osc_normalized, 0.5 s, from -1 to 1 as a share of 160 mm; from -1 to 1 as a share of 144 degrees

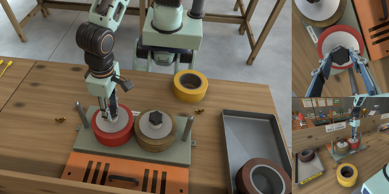R 523 -144 161, 0 0 -100, 99 -12 0, 47. Base. Camera 909 30 729, -63 -9 -77, -15 99 1

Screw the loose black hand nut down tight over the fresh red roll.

[0.000, 0.000, -0.002, 0.004, -0.001, -0.447, 0.48, 0.000, 0.000, 0.000]
